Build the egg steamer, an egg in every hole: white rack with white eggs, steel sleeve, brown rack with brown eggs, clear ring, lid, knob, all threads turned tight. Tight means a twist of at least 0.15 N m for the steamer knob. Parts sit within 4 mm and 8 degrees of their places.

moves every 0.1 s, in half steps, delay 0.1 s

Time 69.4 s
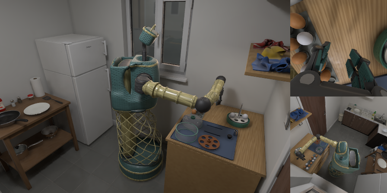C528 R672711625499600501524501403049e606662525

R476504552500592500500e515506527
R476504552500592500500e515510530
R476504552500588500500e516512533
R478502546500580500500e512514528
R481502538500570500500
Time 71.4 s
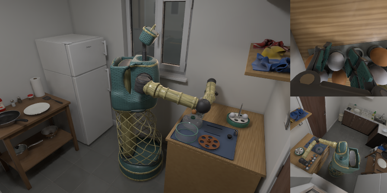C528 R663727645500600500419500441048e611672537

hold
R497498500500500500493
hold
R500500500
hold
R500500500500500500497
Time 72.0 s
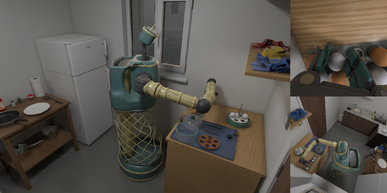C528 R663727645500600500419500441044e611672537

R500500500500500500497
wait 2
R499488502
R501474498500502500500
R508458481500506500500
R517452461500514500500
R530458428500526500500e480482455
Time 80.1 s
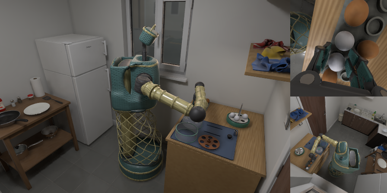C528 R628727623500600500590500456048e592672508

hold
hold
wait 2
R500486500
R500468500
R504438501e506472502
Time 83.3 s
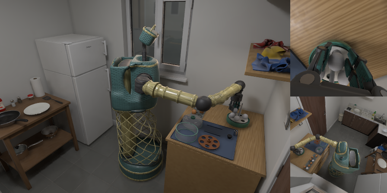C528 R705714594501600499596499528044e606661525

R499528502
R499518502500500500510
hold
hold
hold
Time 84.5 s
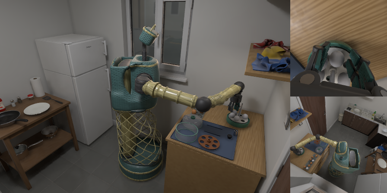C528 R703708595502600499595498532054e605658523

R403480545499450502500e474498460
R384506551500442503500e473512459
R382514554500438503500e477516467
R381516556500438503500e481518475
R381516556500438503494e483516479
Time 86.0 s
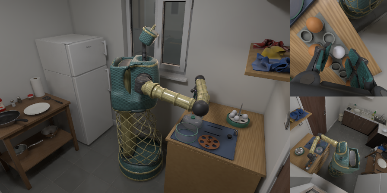C528 R627713630500600500488500599048e598663514

hold
hold
R500516503
R499532504
R499550504
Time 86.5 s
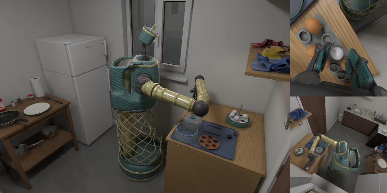C528 R627715630500600500488500599048e598665514

R500558503e498532506
R499550502e496532502
R500530500
R500514500
hold
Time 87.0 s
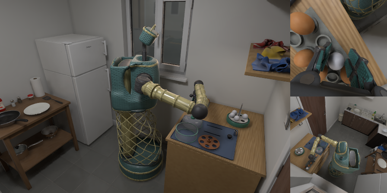C528 R627726631500600500488500599048e597671514

hold
hold
R499500502500500500493
hold
hold
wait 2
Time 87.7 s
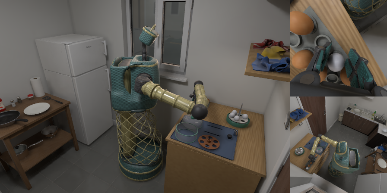C528 R627727631500600500488500599047e597671514

hold
hold
hold
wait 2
R500486500
R500470500
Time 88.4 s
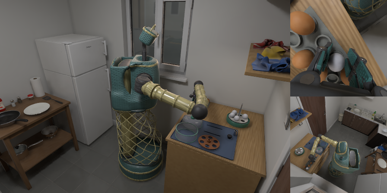C528 R627726631500600500488500599043e598670514

R503442500e504470501
R509420497500506500500e504462498
R537410485500526500500e502456497
R565420472500548500500e501456498
R595446461500568500500e499470494
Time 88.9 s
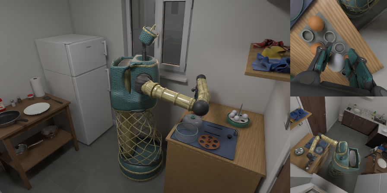C528 R635706628500600501507499600043e598660513

R610474455500580500500e497486493
R616490452500584500500e502492501
R616492452501584498500e504492505
R616494452501584498500e508492510
R616496452500584497500e513494519
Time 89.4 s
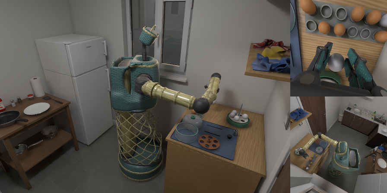C528 R665702615500600502574499567043e599657514

R618496453500586497500e516498523
R618494453499586494500e519494528
R616496452498586496500e524494536
R617492455498584496500e526490543
R618492453498584496500e527490548
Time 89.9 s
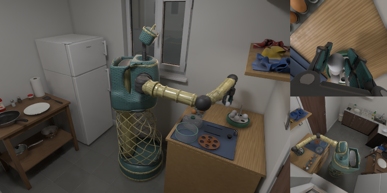C528 R697700601501600500600499493043e605655523

R615496454498584496500
R605498458498576496500
R587506466498562496500
R556514478498542496500
R530518489498522496500
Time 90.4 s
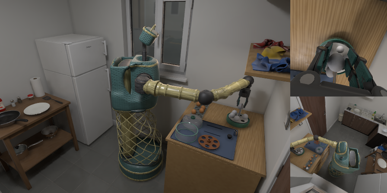C528 R722701590502600499576498435043e613653538

R511514495498508496500
hold
hold
hold
R499510502
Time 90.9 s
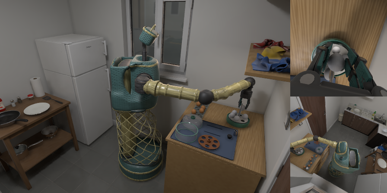C528 R723702590503600498575496433043e613654539

R499526502
R499544502
R500556503498500499500
R499552502
R499542502
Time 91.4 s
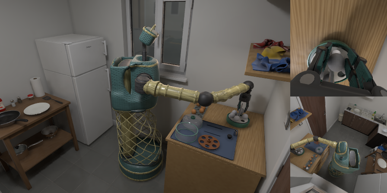C528 R723714590504600497575495434043e613659539

R499528502
R499516502500500500511
R500506500
hold
hold
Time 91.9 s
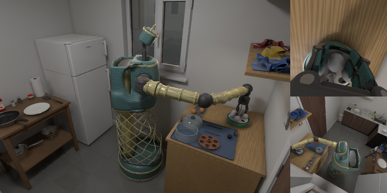C528 R723718590504600497575495433054e613661539

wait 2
R499486502
R498470503e500496500
R494446505500496500500e501484498
R486432512500486500500
R464444538502454501500
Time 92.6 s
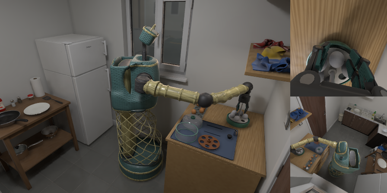C528 R722708592504600497578495437054e613657538

R439472563500424503500
R427496573500408503500
R426506578500404503500e489506480
R425510577500402503500e494514488
R426510578500402503500e496514495
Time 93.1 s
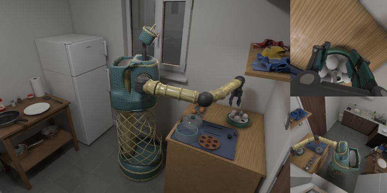C528 R706706608504600500600496504054e610657532

R426508578500402503500e502506504
R423512578500402503500e504508508
R425510579500402503500e505506511
R426510578499404502500e507508517
R425510577499404502500e510508521
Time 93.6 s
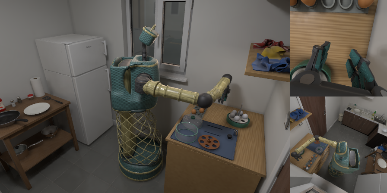C528 R686708629502600502558497581054e611659534

R425512577499404502494e512504525
R425512577499402502500e514504532
R427508576499404502500e513504531
R427508576499404502500e513504534
R429510575500406500500e516502540
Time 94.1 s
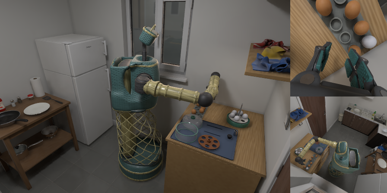C528 R666711650500600501471499596048e614659542

R437508566500416500500e514500536
R447506555500430500500e512504535
R461504539500450500500e507504522
R476504524500468500500e506504519
R490502510500486500500
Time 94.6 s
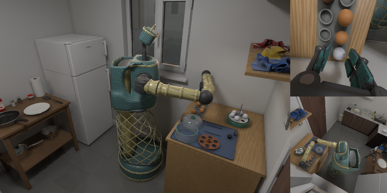C528 R652713665500600500419500559048e617660550

hold
R500496500
hold
R500502500
R501516498
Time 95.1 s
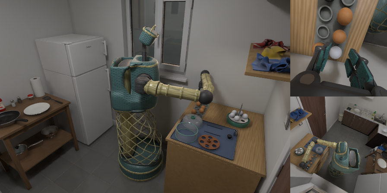C528 R651713665500600500417500556048e617660550

R502530497
R502548497
R502558497
R501550498500498500500
R500532500e497522500
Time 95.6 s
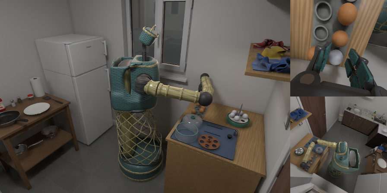C528 R652725665500600500417500556048e617665550

R500514500500500500500
hold
hold
hold
R500500500500500500493
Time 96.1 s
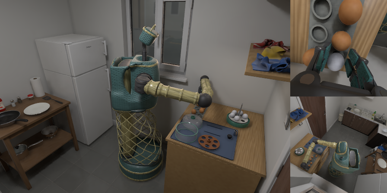C528 R652727665500600500417500556048e617667550

hold
R499500502
hold
R499500502500500500496
hold
hold
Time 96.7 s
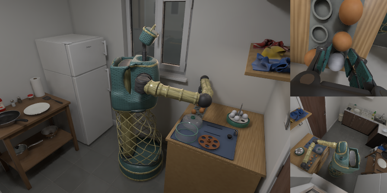C528 R652727665500600500417500556044e617667550

R499486502
R500468500500502500500
R503440492500510500500
R507422480500522500500e497464481
R513436453498554499500e489472463
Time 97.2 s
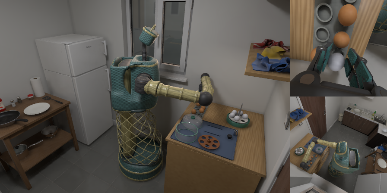C528 R653715663500600500422500562044e616661548

R521464427498586499500e482484449
R525482415498600499500e476494440
R526488413497602500500e475492441
R525490415496602499500e474492443
R525492415494602501500e475496448
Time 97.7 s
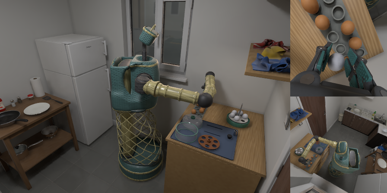C528 R659709639500600497509503600044e610658533

R525492415494604501500e474498450
R525492415496602502500e474494453
R524490417497602500500e471498451
R524490417496602502500e472498453
R525490415496602502500e470498455
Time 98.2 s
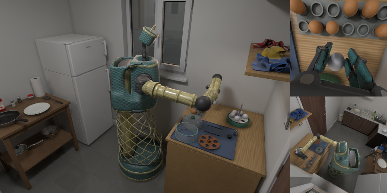C528 R665707618495600497581506558044e602658519

R525492415498602503500e469498454
R527490416499602502500e469496457
R524492417498602503500e468500458
R525490415500602503500e466498457
R523492418500602503500e463498455
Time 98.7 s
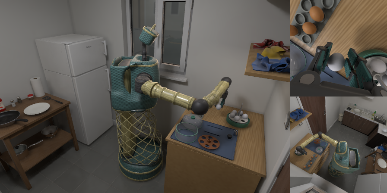C528 R672704595491600503594509466044e593657507

R526492418500602503500e464498458
R530488419500602503500e465498463
R534488424502602501500e470500467
R535492429502602501500e470496469
R540492433502602501500e476498476
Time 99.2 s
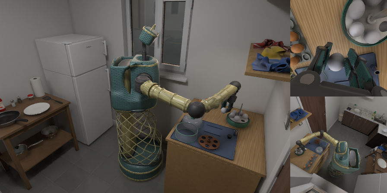C528 R681702571496599512517513402044e585657498

R549486437501602498500e484492484
R557492447501602498500e495496497
R567490459501602498500e510492510
R582490474502602497500e524492524
R592496486502602497500e540496540
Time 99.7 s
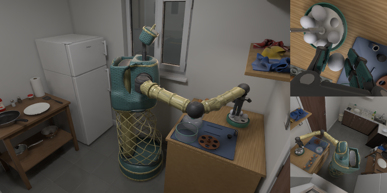C528 R699699559509599512430515431044e585656498

R595494493501594496500e546490549
R582504498500578497500
R557506503498554496500
R529516503498530496500
R510512502500512497500
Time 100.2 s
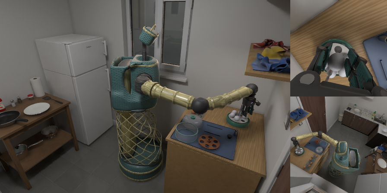C528 R715701558516599505405516475044e595654509

R503504502
hold
hold
R499498502
hold
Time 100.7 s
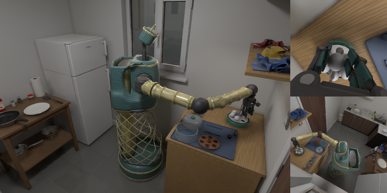C528 R715702558516599505404517476044e595655509

R499506502501500498500
R499518504503500492500
R499536504504500491500
R499552502503500492500
R500556500502500497500
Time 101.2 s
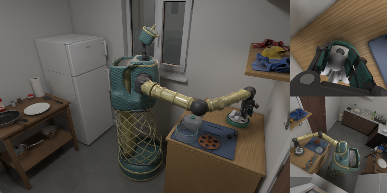C528 R715711558521597507405523477044e593659506

R500546500
R499530502
R499520502
R499510502500500500510
R499504502500500500504
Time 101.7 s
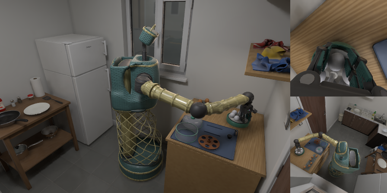C528 R715718558522597508405523477044e592662506

R499502502
hold
hold
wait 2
R497486500
R492470497e493496493
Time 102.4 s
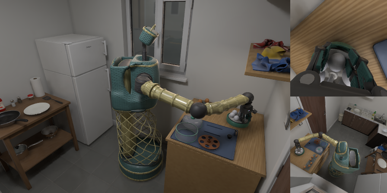C528 R715717558522597508405523477048e592662506

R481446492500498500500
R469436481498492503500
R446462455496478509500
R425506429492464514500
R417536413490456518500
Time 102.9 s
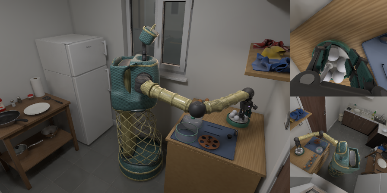C528 R706707551517598508408519466048e584658497

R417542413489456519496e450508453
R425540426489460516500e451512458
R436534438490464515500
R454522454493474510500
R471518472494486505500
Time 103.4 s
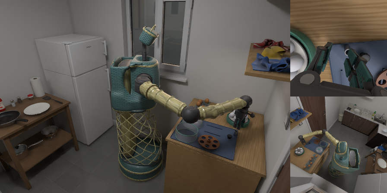C528 R686717531501600502425502434044e572659487

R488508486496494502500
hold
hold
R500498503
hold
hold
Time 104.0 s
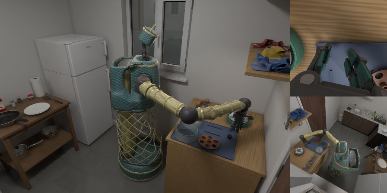C528 R684719528500600500428500431044e571659486

R497500515500494500500
R494498530500486500500
R492498550500474500500
R488498562500466500500
R488500555500472500500e515506510
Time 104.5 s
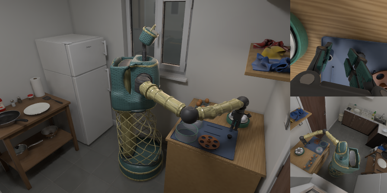C528 R682719538500600500441500419044e573659488

R493498539500482500500
R496498519500490500500
hold
hold
hold
R499514502
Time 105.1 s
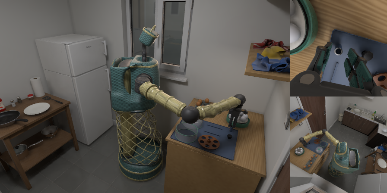C528 R681718543500600500448500414044e574660488

R499526502
R499528502
R502522501
R500514500
R499504502
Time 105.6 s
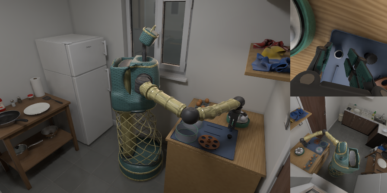C528 R681724543500600500448500414044e574662489

hold
hold
R500500500500500500471
hold
hold
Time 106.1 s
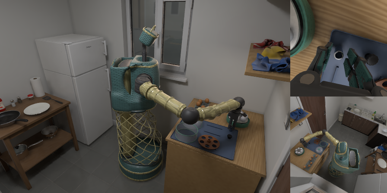C528 R681725543500600500448500414023e574662489

hold
hold
hold
R499486502500500500493
R501470506500500500504
R513450524
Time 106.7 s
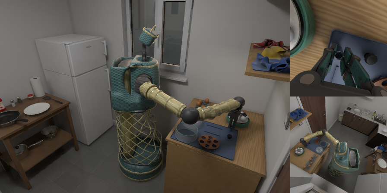C528 R681721544500600500448500415021e574660488

R528434544
R538418561e547472540
R541408570e556468549
R545404572e559462556
R545404572
